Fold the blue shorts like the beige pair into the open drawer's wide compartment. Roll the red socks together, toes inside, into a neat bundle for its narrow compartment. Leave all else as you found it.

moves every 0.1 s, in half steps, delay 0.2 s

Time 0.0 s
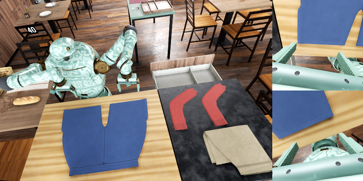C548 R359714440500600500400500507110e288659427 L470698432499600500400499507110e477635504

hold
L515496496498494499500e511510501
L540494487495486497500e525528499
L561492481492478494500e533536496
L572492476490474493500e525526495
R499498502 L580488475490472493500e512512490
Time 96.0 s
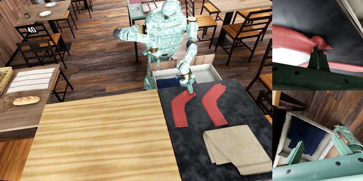C548 R516719522500600500429500570076e451661551 L582743458530585457581501558003e597695547

L502504501500500500497
hold
L502506501
L502506501500500500504
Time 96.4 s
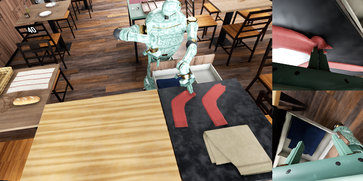C548 R516719522500600500429500570076e451661551 L582743458531585457581500558003e596695547

hold
hold
L502504501
hold
L502506501
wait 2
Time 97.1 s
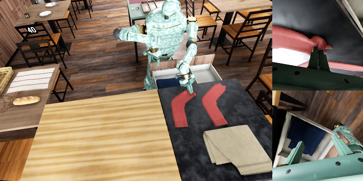C548 R516719522500600500429500570076e451661551 L582743458531585456582500558003e596695547

hold
L502488501499500502500
L504472500497500501500
L508462497496502498500
L508456497495502497500
L508456497494502499500
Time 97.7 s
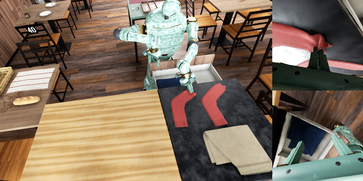C548 R516719521500600500429500570076e451661551 L582740458530584456582501558003e599695547

L513458496494502499500
L516462495496500500500
L519462494496500500500
L527462491496500500500
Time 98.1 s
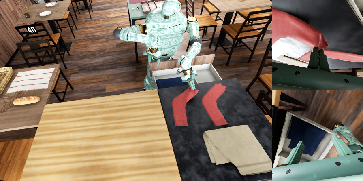C548 R516719522500600500429500570076e451661551 L584731457530582451583503556003e604692546

L536464487495500502500
L541464485495500502500
L547466486495498502500
L552472486495498502500
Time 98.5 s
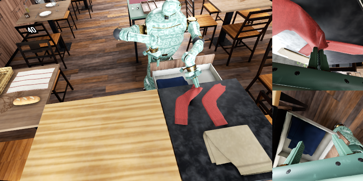C548 R516719522500600500429500570076e451661551 L590723454530581449583505556003e608688546

L555478488495500502500
L556486490
L555494494497498501500
L557502497
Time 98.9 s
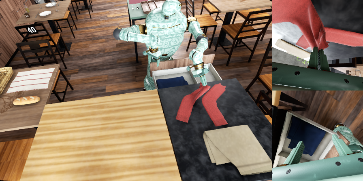C548 R516719522500600500429500570076e451661551 L600717451529579446582508556003e615686546

L560508501
L557512502e545504509
L552514504
L545518509502498501500
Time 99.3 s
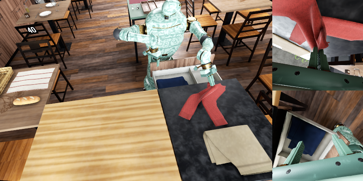C548 R516719522500600500429500570076e451661551 L614717450529578445582509557003e624687547

L536524513506496501500
L531530518508492502500
L524534523508490502500
L522538527508490502500
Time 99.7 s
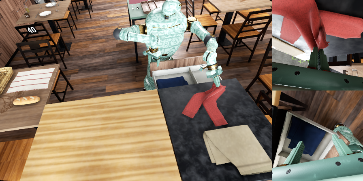C548 R516719522500600500429500570076e451661551 L623721451529579446581509558003e631689548

L522536527510492503500
L521532524511492501500
L520528523511492501500
L518526522512494499500
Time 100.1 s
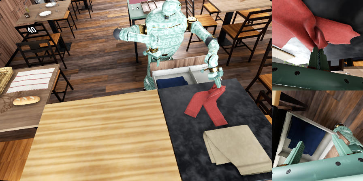C548 R516719522500600500429500570076e451661551 L630730456532583455577506564003e636693550

L515522519511494501500
L510512512
hold
hold
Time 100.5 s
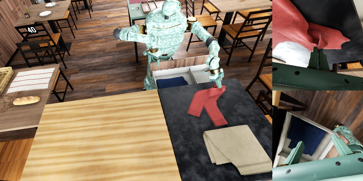C548 R516719522500600500429500570076e451661551 L634736461533587463573501568003e637695550

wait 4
L499498502
hold
hold
hold
L513494511
L524490519502500501500
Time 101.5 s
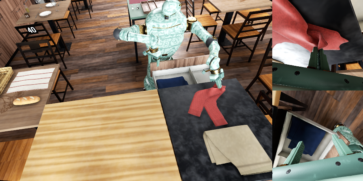C548 R516719522500600500429500570076e451661551 L634737461533587464573501568003e637696550

L526490520504500502500
L522492518505498503500
L513496513505498503500
L505500507505500503500
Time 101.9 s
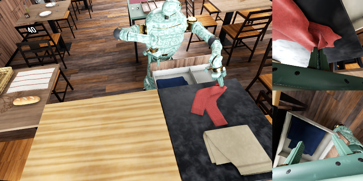C548 R516719522500600500429500570076e451661551 L639735465533588465573500569003e642696552

L497512501504500504500
L490522497506500505500
L489524495504500504500
L491518496
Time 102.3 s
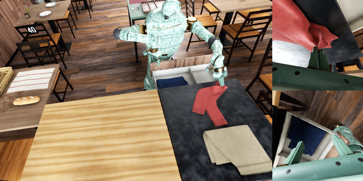C548 R516719522500600500429500570076e451661551 L639737465530590469573499569003e642696552

L496510498
hold
hold
hold
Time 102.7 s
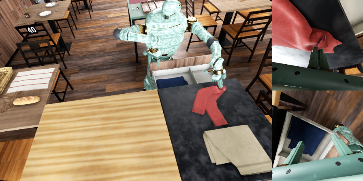C548 R516719522500600500429500570076e451661551 L638740464528591470573500569003e639697551

L499500502
L499504502
L501508503
L501508503
L500508500
L500508500
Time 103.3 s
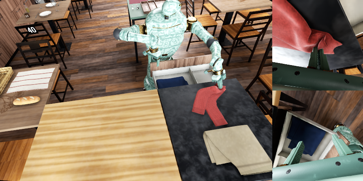C548 R516719522500600500429500570076e451661551 L638741464529591470573500569003e639697551

L500498500
hold
L499500502
hold
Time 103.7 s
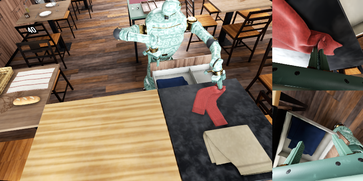C548 R516719522500600500429500570076e451661551 L638742465529591470573499569003e639698551

hold
hold
L502500501500500500540
L502500501502500501540
L499500502502500501537
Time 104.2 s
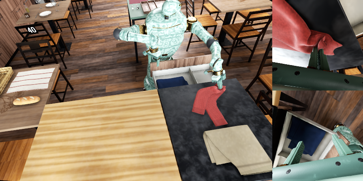C548 R516719522500600500429500570076e451661551 L638742465529591470573500569003e639698551

hold
hold
L502500501
hold
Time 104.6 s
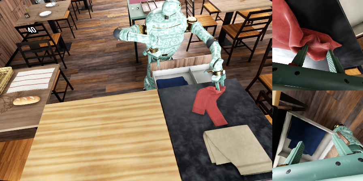C548 R516719522500600500429500570076e451661551 L638742465528591471573499569052e639698551

hold
L500502500
hold
hold
hold
L499502502
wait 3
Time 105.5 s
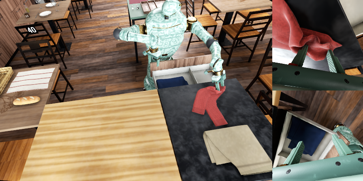C548 R516719522500600500429500570076e451661551 L638743465528591471573499569052e639698551

L500504500
hold
L499506502
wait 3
L500506500500500500493
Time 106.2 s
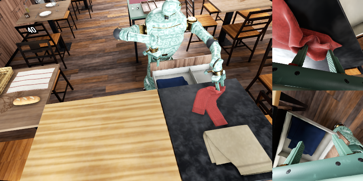C548 R516719522500600500429500570076e451661551 L638743465528591471573500569052e639698551

hold
L501506503502500501493
hold
L502506501500500500493
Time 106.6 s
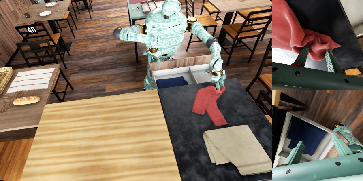C548 R516719522500600500429500570076e451661551 L638743464528591470573500569038e639698551

hold
L502508501503500499493
hold
L501506503500500500493
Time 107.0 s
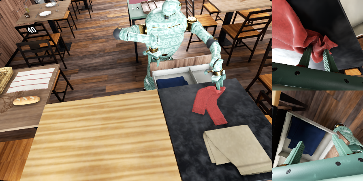C548 R516719522500600500429500570076e451661551 L638743464528591470573500569025e639698551

hold
L502508501502500501493
hold
L502506501500500500496
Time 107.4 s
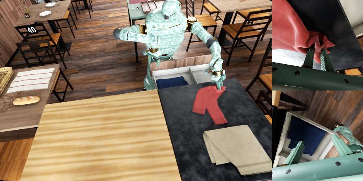C548 R516719522500600500429500570076e451661551 L638743465528591470573500569012e639698551

hold
L501506503500500500497
L501508503
hold
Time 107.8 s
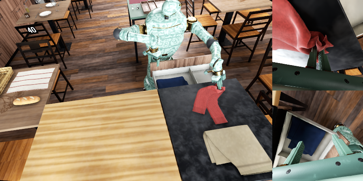C548 R516719522500600500429500570076e451661551 L638743464528591470573500568006e639698551

L502506501
hold
L502508501503500499504
hold
hold
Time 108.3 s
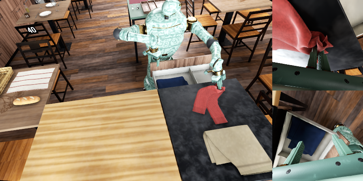C548 R516719522500600500429500570076e451661551 L638743464528591470573500568006e639698551

L502506501
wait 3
L501508503
hold
hold
L499494497502498501500
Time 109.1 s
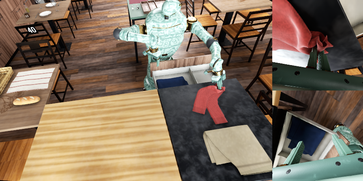C548 R516719522500600500429500570076e451661551 L638743464528591470573500568006e639698551

L496478494
L493466492500498500500
L492460494500496500500
L492456494
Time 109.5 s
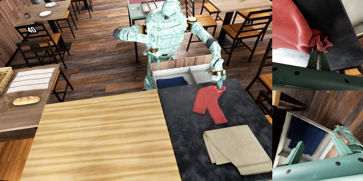C548 R516719521500600500429500570076e451661551 L637741464528592471572500569006e637697550

L491456496500498500500
L490456497500496500500
L489454499499496502500
L488450501495494506500
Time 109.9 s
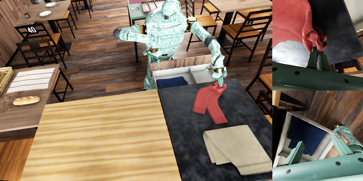C548 R516719521500600500429500570076e451661551 L636732462528592472571500570006e632691549

L487450504492492512500
L485448508490492515500
L484446510490490515500
L485444513490490515500
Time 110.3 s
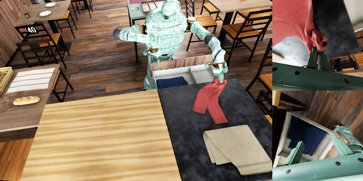C548 R516719522500600500429500570076e451661551 L633721462525592470568506573006e632686548

L481444515489492517500
L480446517491492518500e527484513
L479448519491490518500e525480513
L477450520490488515500
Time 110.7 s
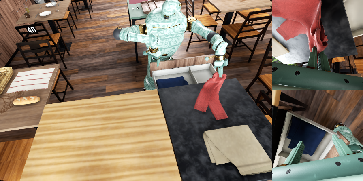C548 R516719522500600500429500570076e451661551 L629709464516592464561519577006e638684550

L476454521492488512500
L474456525494490508500
L472456529495490506500
L470456534495488506500
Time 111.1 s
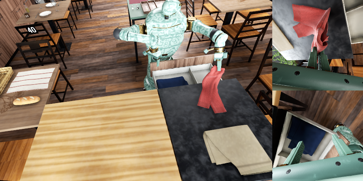C548 R516719522500600500429500570076e451661551 L624698469509590458552531580006e642680553

L468458538495488506500
L466460541495488506500
L463462542495488506500
L465466543496488507500
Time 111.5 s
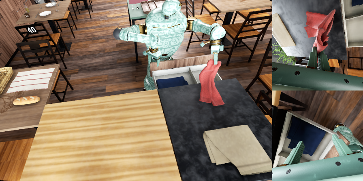C548 R516719522500600500429500570076e451661551 L618690475509589455545537582006e645676555

L464466545496488507500
L463468546495488506500
L463472546496488504500
L466476546497488505500
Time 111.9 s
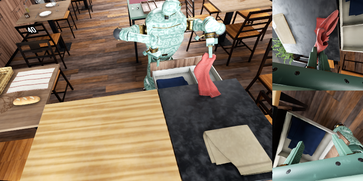C548 R516719522500600500429500570076e451661551 L611682484509588453535542584005e648670557

L467478544497490505500
L470480543498490504500
L471482544499492502500
L470482546501492503500
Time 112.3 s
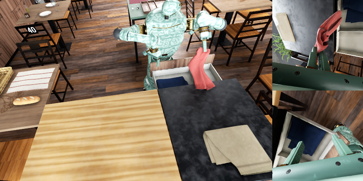C548 R516719522500600500429500570076e451661551 L602676495510586450525546585005e648663560

L471482544501492503500
L471484544501492503500
L473486545502492501500
L474488543502494501500
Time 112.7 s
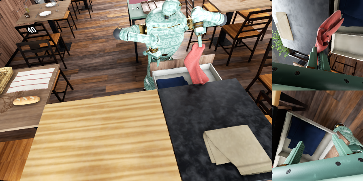C548 R516719522500600500429500570076e451661551 L596672505512586451519547586005e647655563

L475488541499494502500
L475490541499492502500
L476492539501494503500
L478492538502494501500
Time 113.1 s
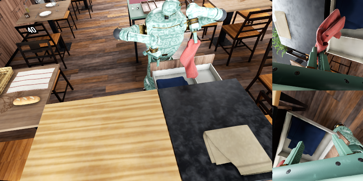C548 R516719522500600500429500570076e451661551 L590670514514586451514547587005e645647567

L480492535502494501500
L480496535500494500500
L482498531499496502500
L490496520
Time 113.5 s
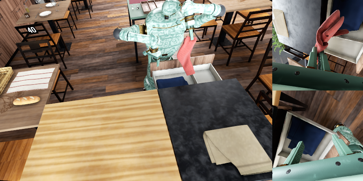C548 R516719522500600500429500570076e451661551 L586669521516587452509547588005e642641570

hold
hold
hold
L500500500500498500500
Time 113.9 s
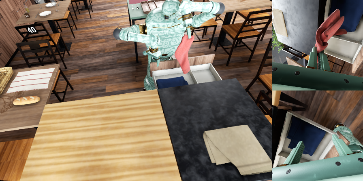C548 R516719522500600500429500570076e451661551 L583668527516586452507547588005e641638572

hold
hold
hold
hold
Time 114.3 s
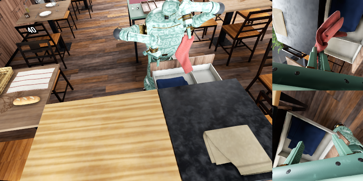C548 R516719522500600500429500570076e451661551 L583668526517587453507547588005e641638572

hold
hold
hold
hold
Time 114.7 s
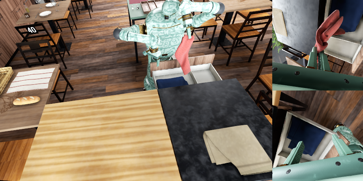C548 R516719522500600500429500570076e451661551 L583668526517587453507547588005e641638572

hold
hold
hold
hold
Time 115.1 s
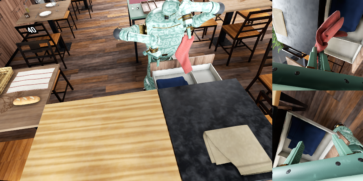C548 R516719522500600500429500570076e451661551 L583668526517587453507547588005e641638572

hold
hold
hold
hold
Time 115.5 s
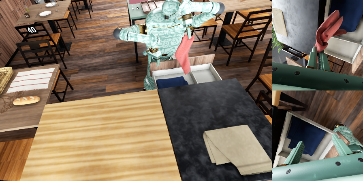C548 R516719522500600500429500570076e451661551 L583668526517587453507547588005e641638572

hold
hold
hold
hold
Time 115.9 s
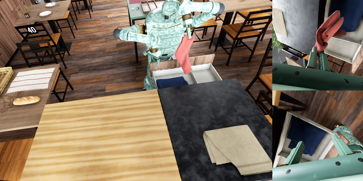C548 R516719522500600500429500570076e451661551 L583668526517587453507547588005e641638572

hold
hold
hold
hold
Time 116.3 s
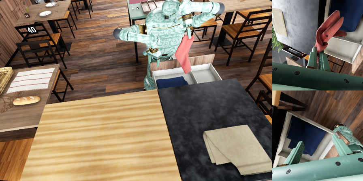C548 R516719522500600500429500570076e451661551 L583668526517587453507547588005e641638572

hold
hold
hold
hold
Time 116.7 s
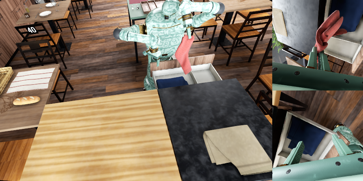C548 R516719522500600500429500570076e451661551 L583668526517587453507547588005e641638572

hold
hold
hold
R500498500498498499500
R504498493495496497500
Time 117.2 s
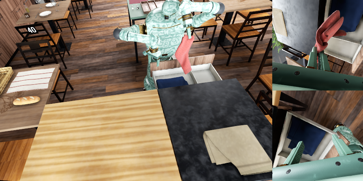C548 R516719522500600500429500570076e451661551 L583668526517587453507547588005e641638572

R507496481487488494500
R513494469478480491500e492496507
R519488458468474488500e492488512
R527480451461466485500e487486516 L501498503
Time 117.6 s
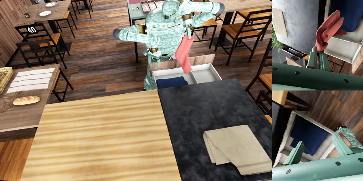C548 R517718518504600493424507565076e450661552 L583669526517587453507547588005e641638572

R535470448454456484500e480494517
R543456450448450483500e479494519
R553444457442446482500e480490521
R558432469437442482500e478488525
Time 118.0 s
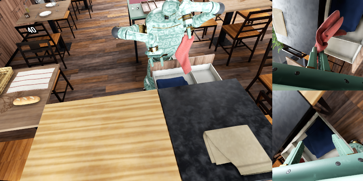C548 R524714507521592466412532534076e447659555 L583668526517587453507547588005e641638572

R561424486437438484500e477494524
R564416505436436486500e477494524
R563416525436438486500e478492525
R558418545436440486500e476496526
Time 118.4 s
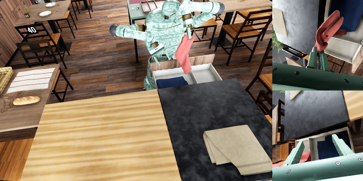C548 R535701502548569446413546482076e443657559 L583668526517587453507547588005e641639572

R551424559439442487500e478500522
R540432567445446488500e480500521
R532444570452452489500e484500519
R524454568458458490500e486502515
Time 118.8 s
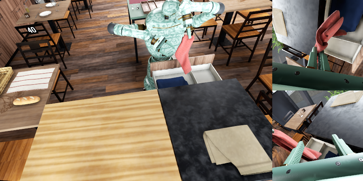C548 R549681512581534451442528423076e439655564 L583668526517587453507547588005e641638572

R517464560466466492500
R510476547476476495500
R504486531486484497500
R503494513
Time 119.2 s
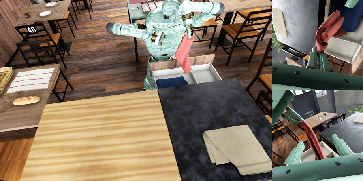C548 R553673524593517468466507406076e436655568 L583668526517587453507547588005e641638572

R503498504498498499500
hold
hold
R499498502
